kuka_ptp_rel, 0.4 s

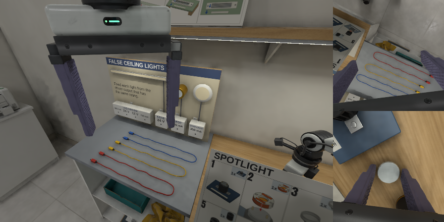R joints 93 74 -123 80 -83 61 -18, 415 -537 19, 0 0 -100, 37 -93 0, 51. L joints 137 12 -99 84 135 -97 71, 372 13 444, 0 0 -100, 0 100 0, 128. Torso joints 403. Base. Camera 159 -14 595, 84 -14 -52, -16 -99 0

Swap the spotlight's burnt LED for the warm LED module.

R: PTP_REL {A1 0.80, A2 0.54, A3 0.31, A4 0.61, A5 -0.39, A6 1.03, A7 0.18}
R: GRIP(33.6)
L: PTP_REL {A1 0.01, A2 0.03, A3 0.01, A4 0.05, A5 0.01, A6 0.01, A7 0.02}
